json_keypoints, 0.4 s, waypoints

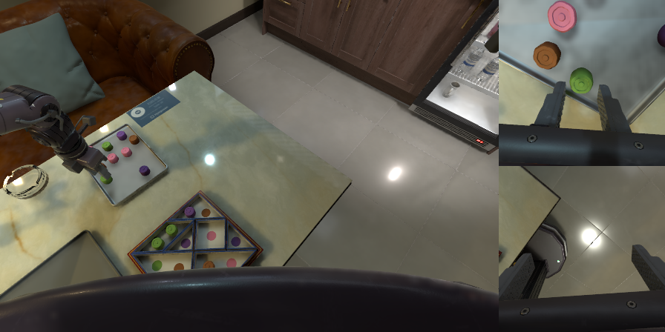R 456 -437 485, 1 0 -100, 0 -100 0, 110. L 494 445 55, 0 0 -100, -34 -94 0, 35. Base. Camera 123 -1 695, 52 -1 -86, -2 -100 0
{"right": {"points": [455.8, -436.5, 604.8, 456.3, -371.8, 484.6, 456.6, -501.8, 485.0]}, "left": {"points": [493.7, 445.1, 175.3, 484.5, 419.4, 55.1, 503.2, 471.5, 55.4]}, "base": [0.0, 0.0, 0.000]}

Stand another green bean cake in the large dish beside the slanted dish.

{"right": {"points": [457.4, -436.7, 604.7, 457.2, -371.6, 484.8, 457.3, -501.6, 484.7]}, "left": {"points": [496.5, 446.0, 151.2, 487.4, 421.7, 31.4, 504.4, 469.1, 31.1]}, "base": [-0.1, -0.4, 0.000]}
